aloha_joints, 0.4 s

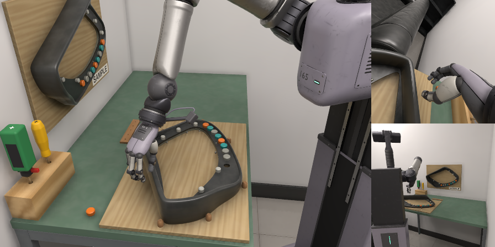R joints 125 13 17 107 -22 9 -21, 509 -53 109, 0 0 -100, 80 60 0, 26, tips 12 20 104, 20 59 106, 6 59 106, -8 34 55. Torso joints 806. Base. Camera 617 556 583, -28 -82 -49, -94 33 -1
[2.178, 0.231, 0.291, 1.863, -0.377, 0.160, -0.372, 0.33, 0.012, 0.020, 0.104, 0.020, 0.059, 0.106, 0.006, 0.059, 0.106, -0.008, 0.034, 0.055, 0.806, 0.000, 0.000, 0.000]

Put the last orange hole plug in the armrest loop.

[1.890, 0.271, 0.429, 1.380, -0.434, -0.070, -0.404, 0.33, 0.012, 0.020, 0.104, 0.020, 0.058, 0.106, 0.006, 0.059, 0.106, -0.008, 0.034, 0.055, 0.806, 0.000, 0.000, 0.000]
